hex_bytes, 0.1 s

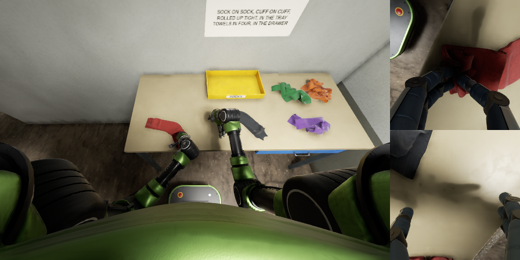R 131 796 428, 0 100 0, 51 0 -86, 126, tips 0 -75 145, 12 74 147, -12 74 147. L -79 829 334, -11 96 24, -41 -27 87, 1, tips 0 11 146, 12 -8 147, -12 -7 148. Base. Head 0 63. Camera 1674, 0 89 45, 100 0 0

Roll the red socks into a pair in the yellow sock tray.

8008008008008008000008008008008008008008008008007F97D47F4800800800FFF800800800800800800800800800800800800800800
